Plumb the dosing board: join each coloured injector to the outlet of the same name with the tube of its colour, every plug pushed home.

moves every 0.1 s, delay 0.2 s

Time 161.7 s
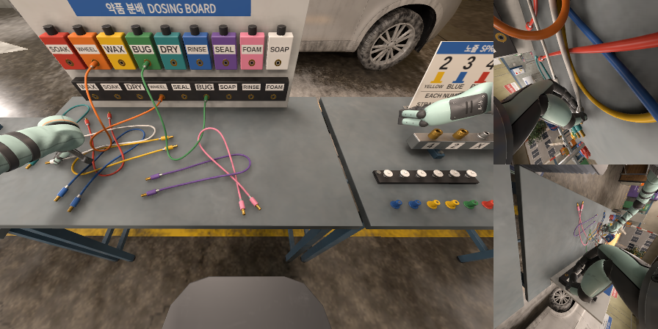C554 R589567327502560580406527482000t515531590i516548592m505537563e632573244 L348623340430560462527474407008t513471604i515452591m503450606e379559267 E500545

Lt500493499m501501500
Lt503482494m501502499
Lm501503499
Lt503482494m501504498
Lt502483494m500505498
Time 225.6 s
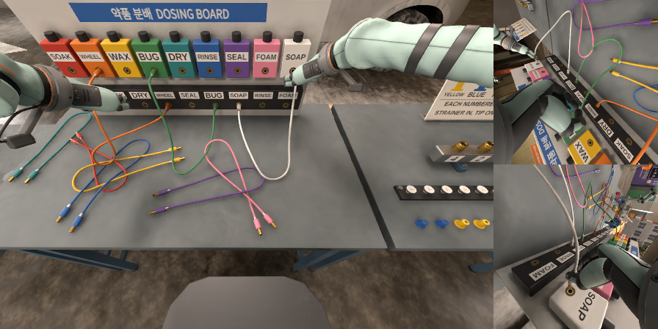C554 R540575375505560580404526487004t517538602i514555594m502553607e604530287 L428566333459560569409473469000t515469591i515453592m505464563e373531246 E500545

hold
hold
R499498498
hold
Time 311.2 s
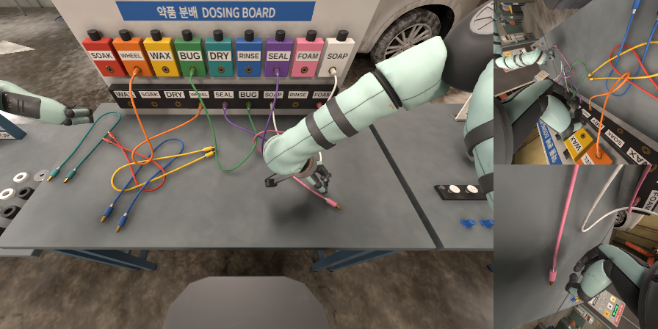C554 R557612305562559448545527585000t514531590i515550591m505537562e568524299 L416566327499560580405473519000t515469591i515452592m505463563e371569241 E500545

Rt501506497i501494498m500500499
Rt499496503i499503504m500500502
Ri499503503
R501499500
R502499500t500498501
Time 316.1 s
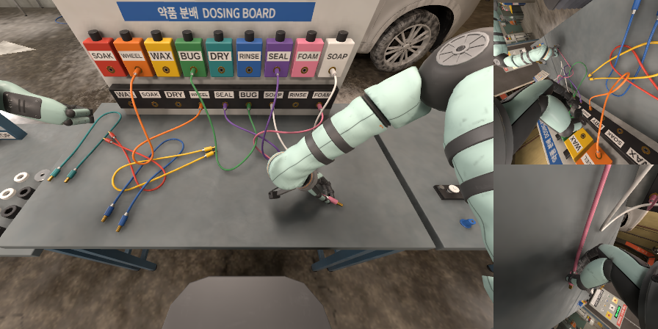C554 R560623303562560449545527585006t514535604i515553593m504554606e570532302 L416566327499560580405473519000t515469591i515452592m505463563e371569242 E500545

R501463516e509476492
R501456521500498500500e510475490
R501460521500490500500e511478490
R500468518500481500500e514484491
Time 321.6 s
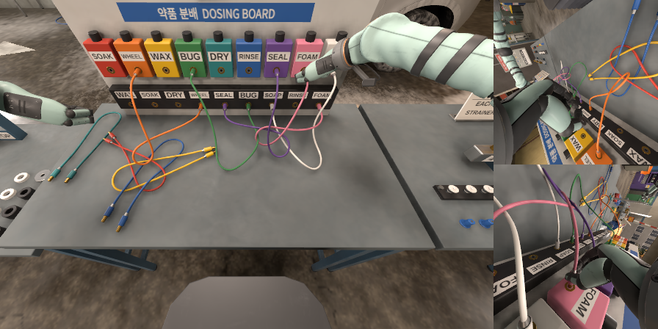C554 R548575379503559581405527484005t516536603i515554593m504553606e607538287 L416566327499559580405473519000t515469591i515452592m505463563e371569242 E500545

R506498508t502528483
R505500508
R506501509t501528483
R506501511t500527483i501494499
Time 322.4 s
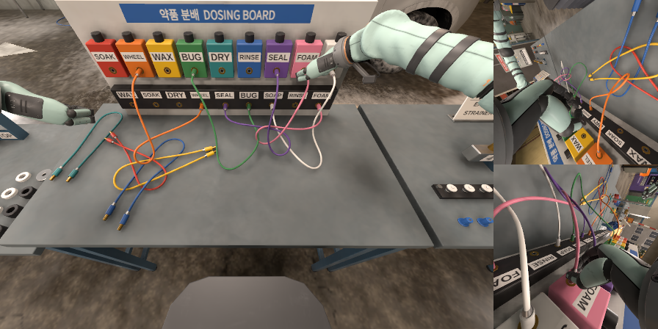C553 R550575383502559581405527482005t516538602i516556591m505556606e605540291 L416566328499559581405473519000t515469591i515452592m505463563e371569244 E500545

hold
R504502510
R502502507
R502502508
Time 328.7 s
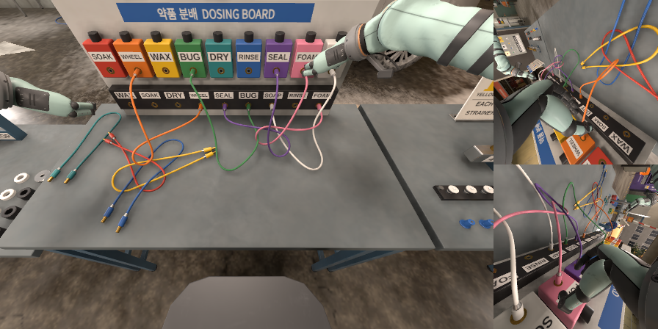C554 R550566373503558581405527484030t513504598i515555592m505537563e611532282 L408570337491560579404474508025t513489604i515452592m504451605e372570246 E500545

R528499457t500504497e526494461 L474524533500481500500
R534502460t500505499 L478532528501481500500
R536504462499499500500t500504499 L484539521501482501500e513525510
R536506464t501505500 L489546514500482501500e514529506
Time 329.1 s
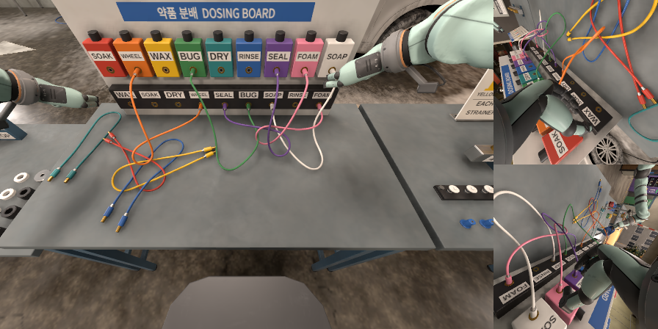C554 R558563353502559581405527483024t513509591i515555592m505536563e623528266 L394578353469560574405474482025t513489604i515452592m504451605e375573254 E500545

R534505467t501505500 L493549509500481501500e514529502
R529503472t501505500 L496546505501483501500e514527500
R522503478t501506500 L498541503501487500500e514524500
R514501486t500506500 L498532502500491500500
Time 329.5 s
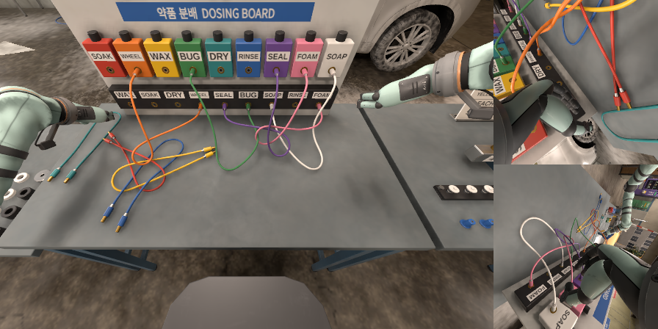C554 R573565338502559581405527482018t514515591i515555592m505536563e631527246 L388598360450560562414473457025t513489604i515452592m504451605e381584256 E500545

R507500494 L498522502
Rt500504500 L499513501
Rt501503500
Rt501503500
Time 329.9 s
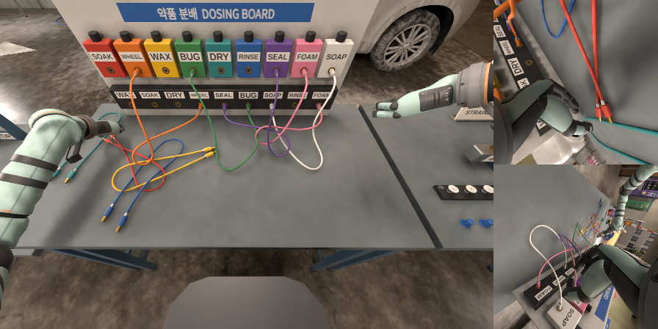C554 R579566332502559581405527482011t514522591i515555592m505536563e632527238 L387614362442560555420473446025t513489604i515452592m504451605e385592256 E500545

Rt500503499 L500498498
Rt500503499
hold
Rt500502500
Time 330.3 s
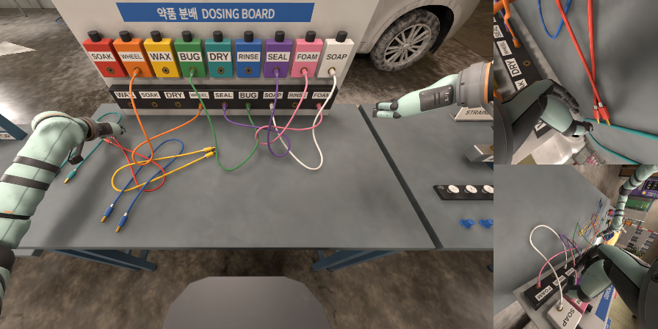C554 R579566332502559580405527482007t515526591i515555592m505536563e632527238 L387614362442560555420473446025t513489604i515452592m504451605e385593256 E500545

R499499499t500502500 L499498500
hold
Rt500502500 L499499499
Rt500502500
Rt500502500
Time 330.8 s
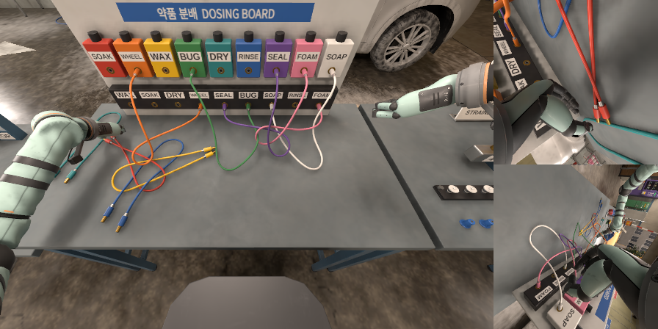C554 R579566332502559580405527482005t515528591i515555592m505536563e632527238 L386614362442560555420473446025t513489604i515452592m504451605e385592256 E500545

Rt500500498i500496498m500500499 L500498499
Rt501508495i502488495m500500498
Rt499501500i500497500m500501500
Rt499500502i500497502m500500501
Rt501504498i501495498m500500499
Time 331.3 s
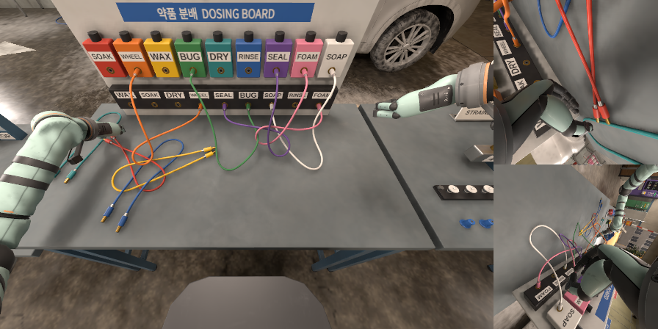C554 R579566332502559580405527482000t515533588i516548589m505536561e632527238 L386614362442560555420473446025t513489604i515452592m504451605e385592256 E500545

Rt500498501i500500501m500500501
Rt500498501i500501501 L498501502
Rm500500501 L495503506
L492506510
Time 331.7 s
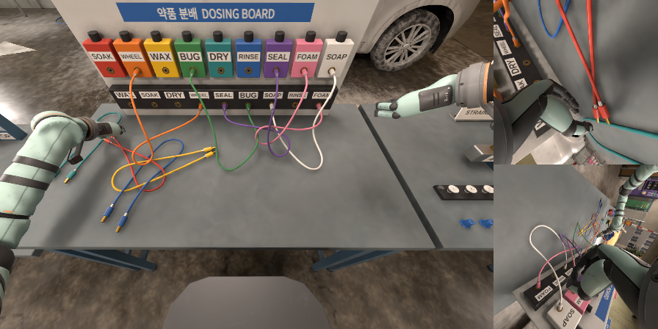C554 R579566332502559580405527482000t515534588i516546590m505537561e632527238 L386614362442560555420473446025t513489604i515452592m504451605e385592256 E500545

L491509513501500500500
L493512510
L496513505
L498510501
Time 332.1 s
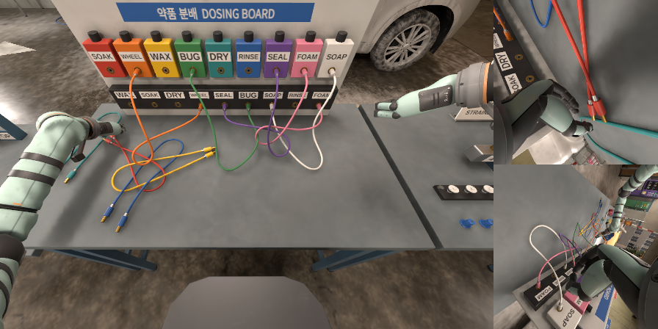C554 R579566332502559580405527482000t515532590i516548592m505537562e632527238 L383618367442560556420473446025t513489604i515452592m504451605e387592260 E500545

L500506499
L502503497
L505500494
L506499493
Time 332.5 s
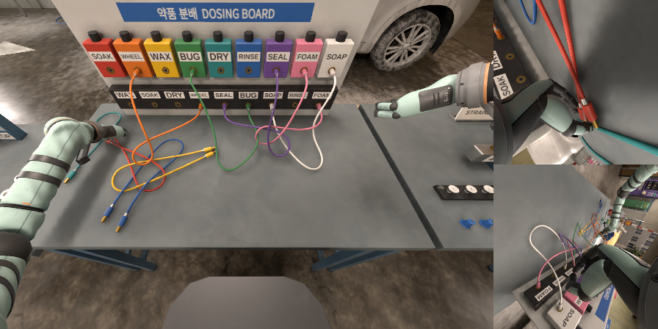C554 R579566332502559580405527482000t515532590i516548592m505537562e632527238 L382623368442559556420473446025t513489604i515452592m504451605e389594261 E500545

L505499494
L503499496
Lt500499500
hold
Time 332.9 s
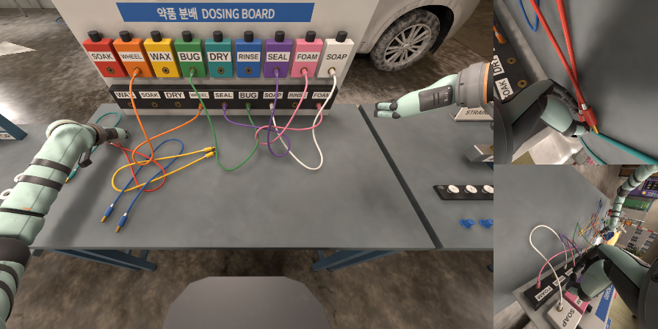C554 R579566332502559580405527482000t515532590i516548592m505537562e632527238 L384623366442559556420473446026t513489604i515452592m504451605e389595258 E500545

hold
Lt501500500
Lt501501501
Lt501483501
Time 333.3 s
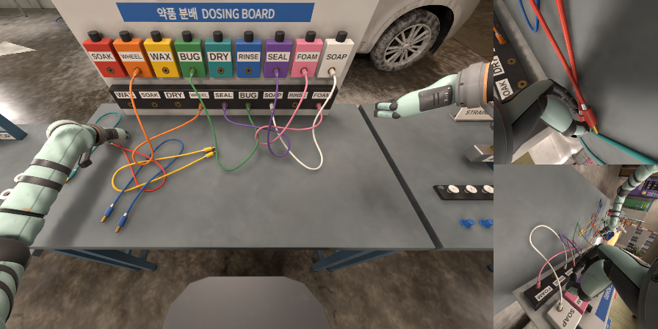C554 R579566332502559580405527482000t515532590i516548592m505537562e632527238 L384623366442559556420473446025t512489604i515452592m504451605e389595258 E500545

Lt499479500
Lt498482499
Lt499491499
hold
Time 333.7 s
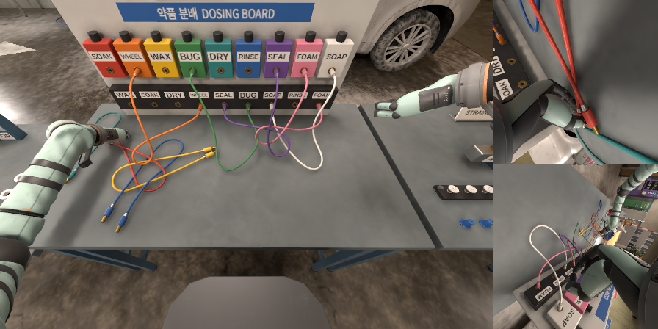C554 R579566332502559580405527482000t515532590i516548592m505537562e632527238 L384623366442559556420473446014t512478606i515452592m504451605e389595258 E500545

Lt501496499
Lt502496499
Lt503496499
hold
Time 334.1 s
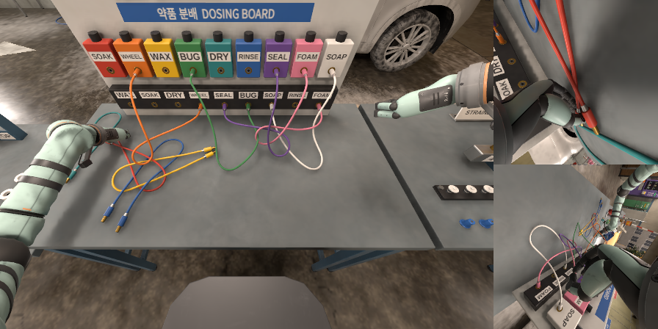C554 R579566332502559580405527482000t515532590i516548592m505537562e632527238 L384623366442559556420473446011t511474606i515451592m503450605e389595258 E500545

hold
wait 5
Lt499511500
Lt500523498
Lt501522498
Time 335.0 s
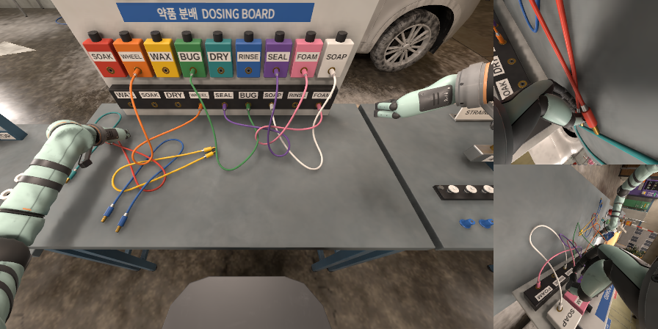C554 R579566332502559580405527482000t515532590i516548592m505537562e632527238 L384623366442559556420473446010t513474605i515451592m503450605e389595258 E500545

L500498499t500514498
Lt499503500i500499500
Lt499498501
Lt500496501
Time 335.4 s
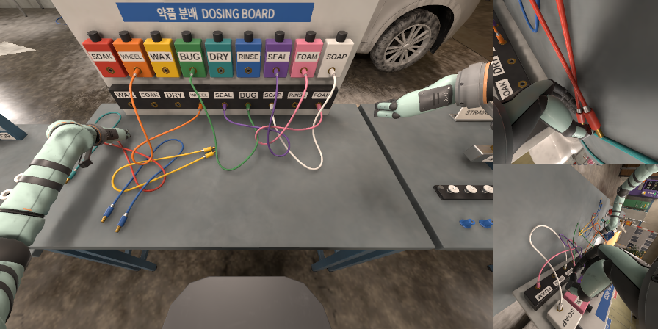C554 R579566332502559580405527482000t515532590i516548592m505537562e632527238 L384623366442560556420473446031t513495604i515452592m504451605e389595258 E500545

Lt500495500
hold
hold
L500499498500504500500
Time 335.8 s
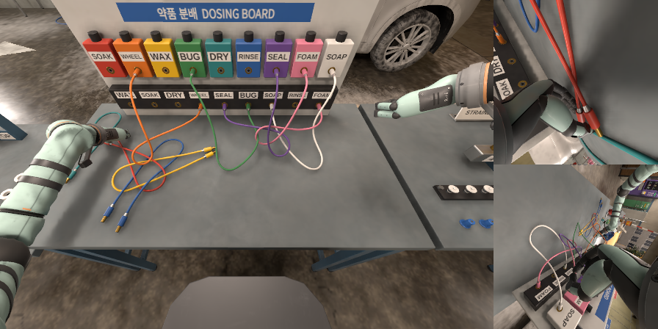C554 R579566332502559580405527482000t515532590i516548592m505537562e632527238 L384623366442559556420473446028t513491605i515451592m504451605e389595258 E500545

L500499497500506500500t500499500
L500499498500504501500
hold
hold
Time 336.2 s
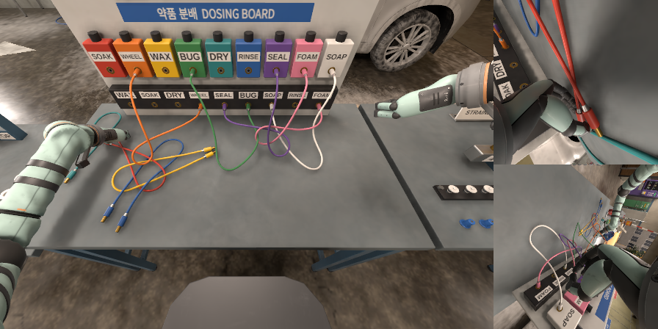C554 R579566332502559580405527482000t515532590i516548592m505537562e632527238 L385623366445559559418473450026t513490605i515451592m504451605e388594258 E500545

Lt500488500
Lt501475499
Lt502470495
Lt503472493
Lt505468485
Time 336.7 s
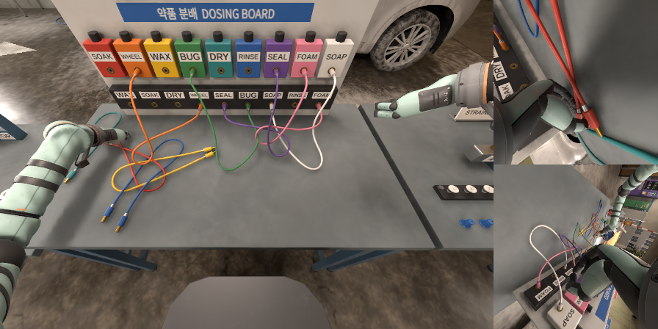C554 R579566332502559580405527482000t515532590i516548592m505537562e632527238 L385623366445559559417473451020t513484605i515452592m504451605e388594258 E500545

L500499499t505465480m500504499
Li500504500m500508497
Li501507498m501513495
Lt502473482
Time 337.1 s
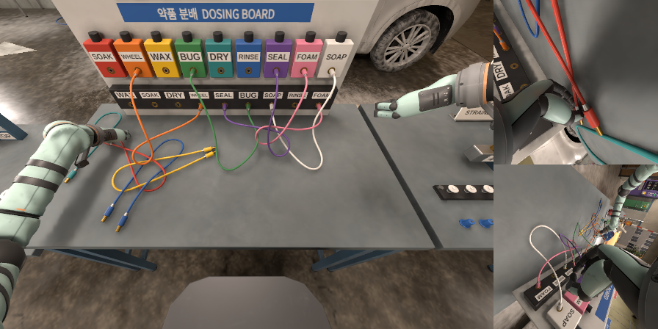C554 R579566332502559580405527482000t515532590i516548592m505537562e632527238 L384623366445559559418473451006t514465603i515446593m503446607e387594258 E500545

Lt502473483
hold
hold
L502486497500501500500
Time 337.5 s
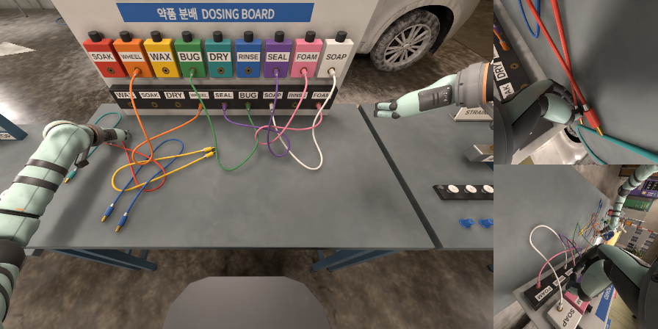C554 R579567332502559580405527482000t515532590i516548592m505537562e632527238 L384623366445559559418472451005t515463603i515445593m503445607e387594258 E500545

L506470494
L514455489502502501500e490489496
L521445485503504502500e489486495
L526442483504505503500e488483497
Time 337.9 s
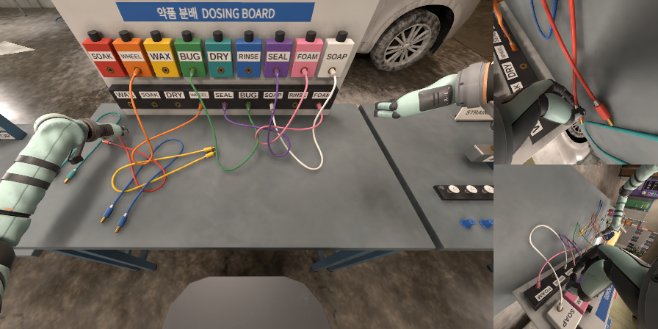C554 R579566332502560580405527482000t515532590i516548592m505537562e632527238 L386617364445559559417472451005t515463603i515445594m503446607e386592257 E500545

L529444482505504504500e490483498
L532447482506504504500e492484501
L533448482507505504500e493483503
L534448482507505505500e495482507
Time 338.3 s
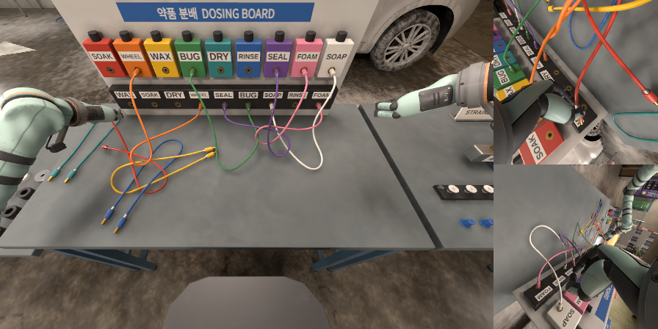C554 R579566332502559580405527482000t515532590i516548592m505537562e632527238 L398590357446551567416471455005t515463603i515445594m503446607e380585255 E500545

L534448481507505505500
L535448481508505505500
L535448481508505505500
L534448481508505504500e503474519
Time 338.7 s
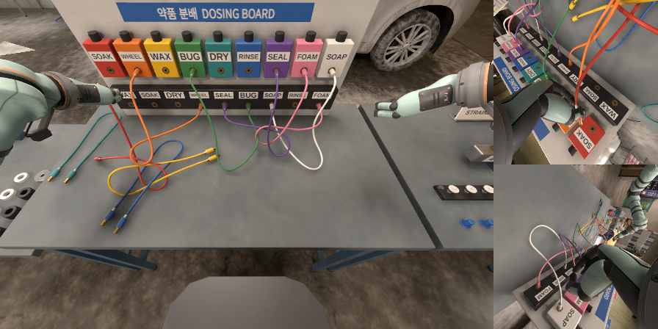C554 R579566332502559580405527482000t515532590i516548592m505537562e632527238 L411571350448541575415469457005t515463603i515445594m503446607e378577256 E500545

L533448482508505504500e505473521
L532447481508505504500e507468522
L531446480508505504500e508465521
L527445480508505504500e510463519
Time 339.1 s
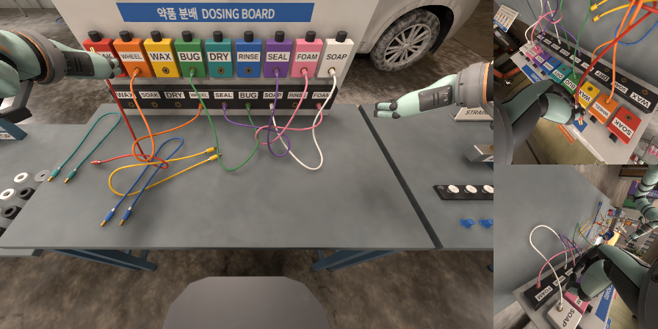C554 R579566332502559580405527482000t515532590i516548592m505537562e632527238 L427548343451528583414468460005t515463603i515445594m503446607e378565264 E500545

L523443480508504504500e510464517
L519442480508505504500e511465514
L516441480508505503500e511466511
L512441480509505503500e511468508
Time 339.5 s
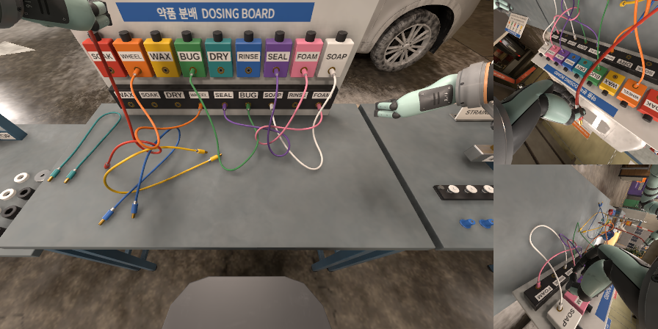C554 R579566332502559580405527482000t515532590i516548592m505537562e632527238 L440521333456512589414467462005t515463603i515445594m503446607e382548272 E500545

L509440479509505503500e512468507
L506439479509505503500e513470505
L505439479509504503500e515471506
L505440480509504503500
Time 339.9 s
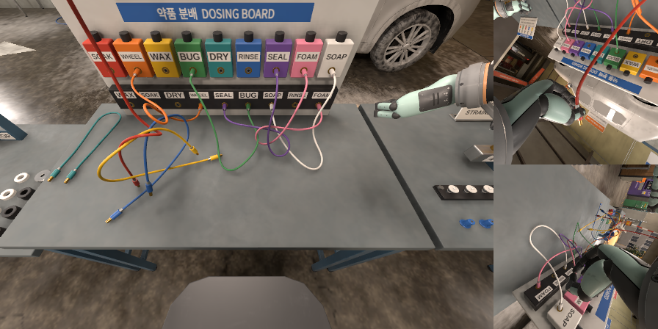C554 R579567332502559580405527482000t515532590i516548592m505537562e632527238 L445495325462499593413467464005t515463603i515445594m503446607e386533275 E500545

L507440480509505503500
L513441480508505503500
L522445480507504502500
L536456483506504501500e537468509
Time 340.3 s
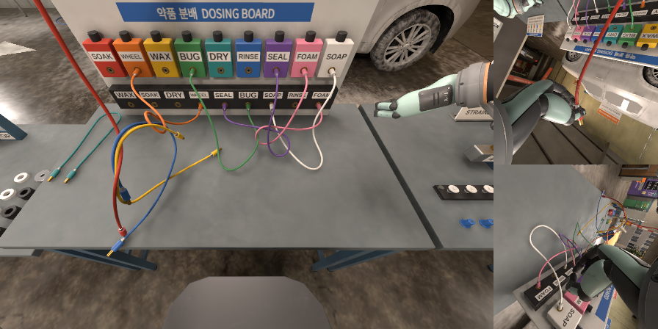C554 R579566332502559580405527482000t515532590i516548592m505537562e632527238 L448468316469486594412468466005t516463603i515445594m503446607e394519277 E500545

L549468486505505501500e543472511
L558482491503505500500e543478511
L561495495502505500500e543485511
L561503497501505500500e542490511
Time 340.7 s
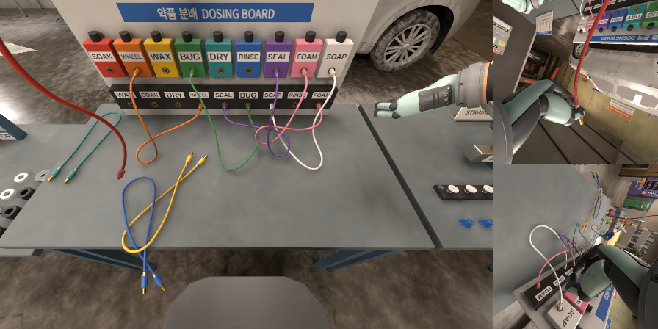C554 R579566332502559580405527482000t515532590i516548592m505537562e632527238 L463452311475479594411468469005t516463603i515445594m503446607e409503280 E500545

L561507498500505500500e542494510
L561508498500505500500e543496509
L561509498500505500500
L561509498500505499500
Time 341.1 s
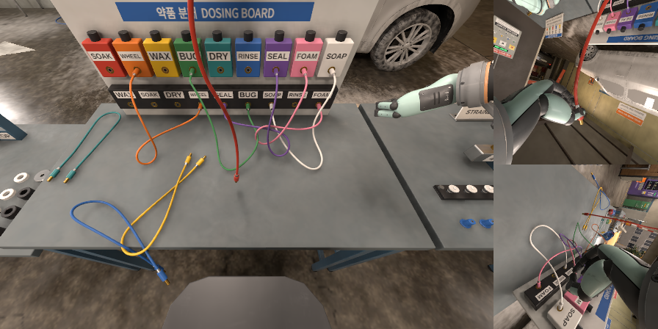C554 R579566332502560580405527482000t515532590i516548592m505537562e632527238 L494452309482478596408468476005t516463603i515445594m503446607e428497283 E500545

L559511499500505499500
L556518502499505500500
L548526507497505500500
L525539513495505499500
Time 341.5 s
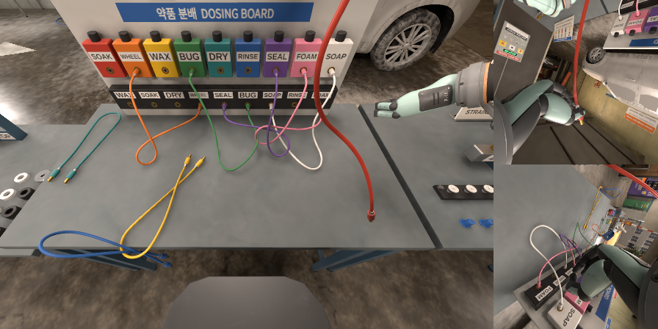C554 R579566332502560580405527482000t515532590i516548592m505537562e632527238 L522458309488479597407468482005t516463603i515445594m503446607e448496284 E500545

L499549519493505499500
L476549521492505499500
L462546521490504499500
L458543519489502500500e460536518
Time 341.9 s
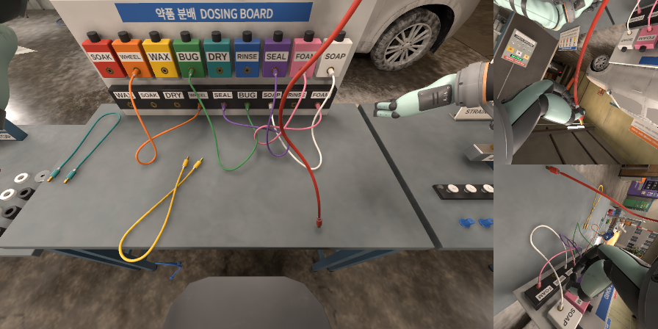C554 R579567332501560580405527482000t515532590i516548592m505537562e631527238 L530477316495487599406468491005t516463603i515445594m503446607e452504290 E500545

L458542517490501500500
L459541517490500500500
L458541518490499500500
L456540518490499500500
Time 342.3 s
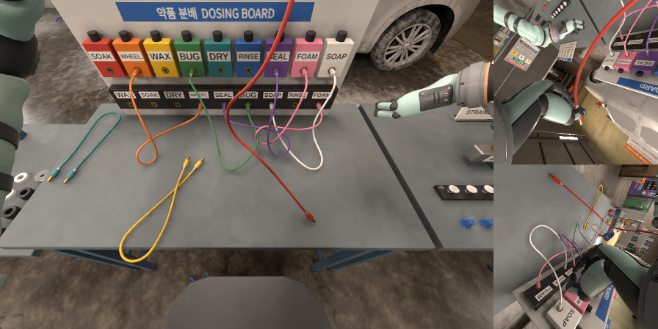C554 R579566332502559580405527482000t515532590i516548592m505537562e632527238 L513497325499502600405468499005t516463603i515445594m503446607e435520298 E500545

L454540518491499500500
L454540516492500500500e459542490
L454539515493500500500e462543486
L454539515493499500500
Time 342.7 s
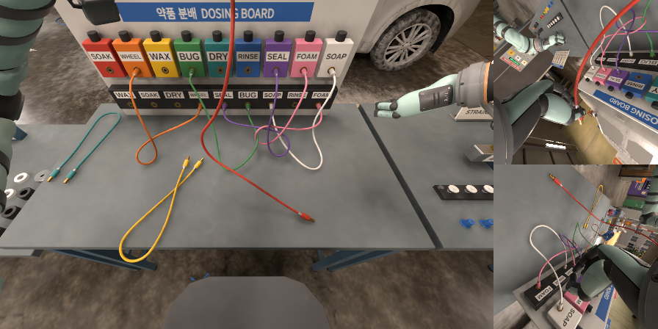C554 R579566332501559580405527482000t515532590i516548592m505537562e632527238 L496514332498514599405468503005t516463603i515445594m503446607e415536297 E500545

L454539515493499500500
L453538515494500500500
L452538515494500501500
L451537516493499501500e475528471
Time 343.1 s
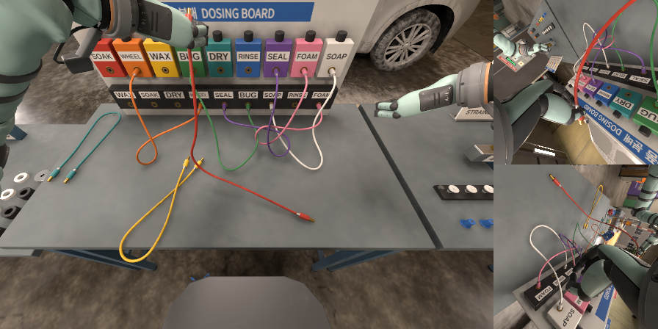C554 R579566332501559580405527482000t515532590i516548592m505537562e632527238 L476532339498524597405469506005t516463603i515445594m503446607e398553289 E500545

L451534516492499500500e480524473
L450531516491499500500e483518474
L451526516492499500500
L469515509495500500500
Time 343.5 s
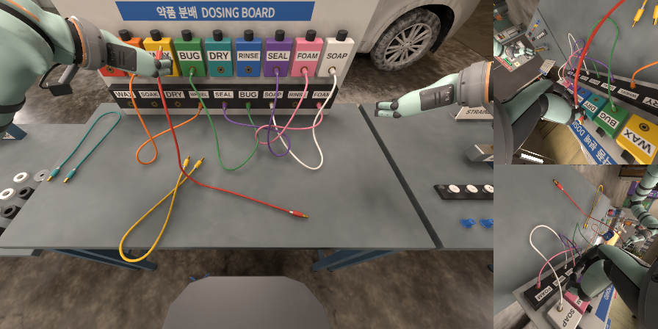C554 R579566332501559580405527482000t515532590i516548592m505537562e632527238 L452551348498536593405470510005t516463603i515445594m503446607e386565275 E500545

hold
L500499499
hold
L497499500499499500500
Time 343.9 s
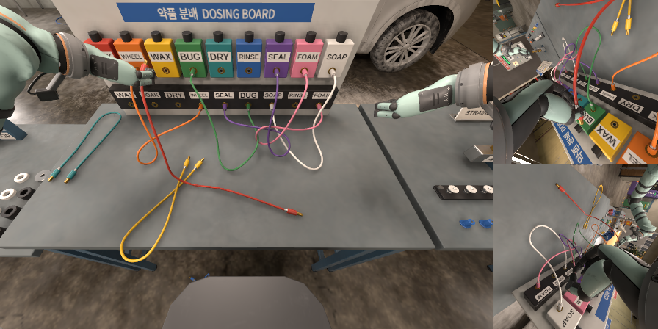C554 R579566332502559580405527482000t515532590i516548592m505537562e632527238 L442557352499542591405471512005t516463603i515445594m503446607e382569269 E500545

L477506507496499501500
L455514514492499501500
L445518518490499500500
L444520519491500500500
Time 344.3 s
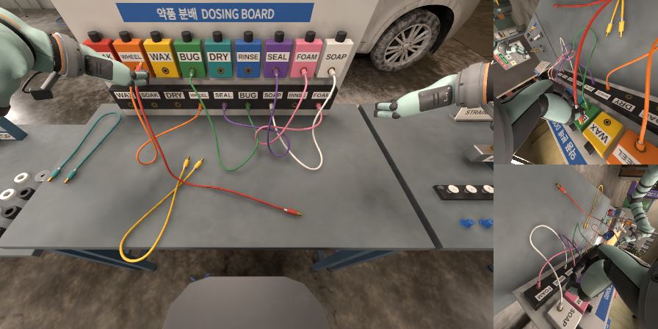C554 R579567332501559580405527482000t515532590i516548592m505537562e632527238 L434560354497546589405470513005t516463603i515445594m503446607e381568268 E500545

L449528518492500500500
L458537517494499500500
L474548514496499501500
L489557510
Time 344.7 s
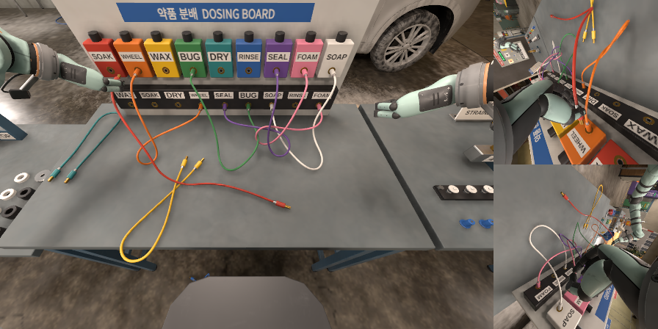C554 R579566332502559580405527482000t515532590i516548592m505537562e632527238 L412572363498557582405473516005t516463603i515445594m503446607e381568267 E500545

L499560509
L506557510
L519539511
L530519512
